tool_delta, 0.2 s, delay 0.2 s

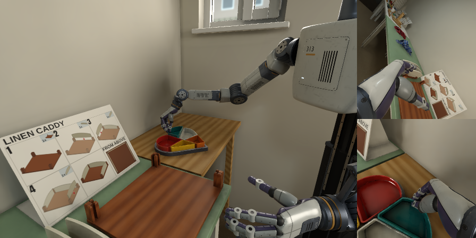R -68 441 1054, 11 93 -34, -98 16 13, 0, tips 15 41 125, 22 53 126, 5 53 125, -12 48 122, -28 49 109. L 131 296 336, -78 -1 63, 62 -8 78, 96, tips 15 12 123, 21 -106 124, 4 -106 125, -13 -107 122, -28 -104 102. Base. Camera 494, -1 33 94, 100 2 0

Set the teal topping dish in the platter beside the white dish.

R497501510500500500500t506540478i497476489m500492496r501495497l500500500 L500500500 B500500500
